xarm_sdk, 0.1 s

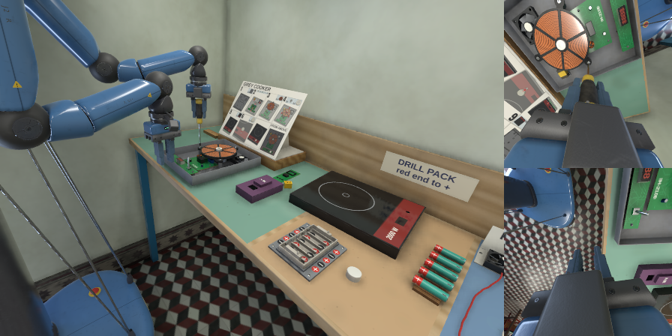R 350 -138 972, 0 0 -100, 99 15 0, 24. L 588 64 1045, 0 0 -100, -81 58 0, 30. Base. Camera 80 -840 1295, 61 67 -43, 76 -65 7
right.set_servo_cartesian([349.8, -138.2, 971.5, 179.8, 0.1, 98.4])
right.set_gripper_position(217)
left.set_servo_cartesian([588.1, 64.2, 1045.1, -179.8, 0.0, -125.8])
left.set_gripper_position(271)
base.move(0.0, 0.0, 0.0)

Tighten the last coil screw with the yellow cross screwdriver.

right.set_servo_cartesian([349.4, -138.2, 971.5, 179.8, 0.1, 98.4])
left.set_servo_cartesian([586.2, 64.3, 1045.6, -179.9, 0.0, -97.8])
left.set_gripper_position(2)
